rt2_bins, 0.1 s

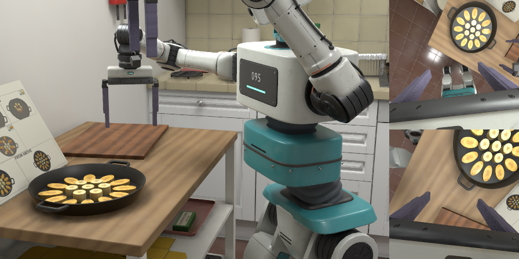R 398 -309 154, 2 -1 -100, 98 -22 2, 128. L 440 -19 405, 0 0 -100, 0 -100 0, 128. Base. Camera 804 1228 556, -36 -90 -26, -93 37 -1

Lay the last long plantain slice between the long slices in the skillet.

0 119 126 132 128 128 128 0 128 128 128 128 128 128 0 128 128 128
